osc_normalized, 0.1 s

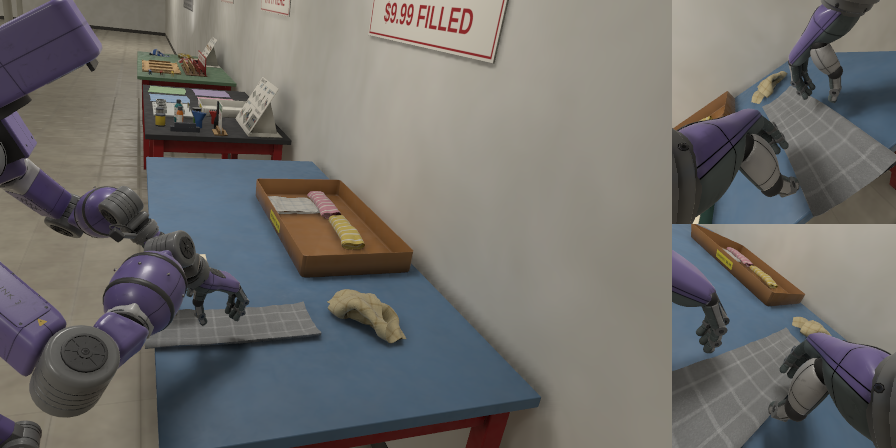R 520 -40 71, 4 10 -99, 93 37 7, 46, tips 15 16 124, 21 77 125, 4 77 126, -13 78 122. L 445 84 62, 5 -10 -99, -99 15 -7, 45, tips 15 -17 124, 21 -77 125, 4 -77 125, -12 -78 121. Base. Camera 373 -1010 694, 34 86 -37, 94 -32 12

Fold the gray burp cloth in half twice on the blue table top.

[-0.092, -0.021, -0.004, 0.018, -0.008, -0.036, -0.02, -0.001, -0.010, 0.000, 0.000, 0.006, 0.000, 0.000, 0.007, -0.006, 0.000, 0.007, 0.000, -0.004, 0.014, 0.000, -0.017, -0.025, -0.036, -0.02, 0.000, 0.006, 0.000, 0.000, -0.006, 0.000, 0.000, -0.007, 0.000, 0.000, -0.012, 0.000, 0.000, 0.000, 0.000]
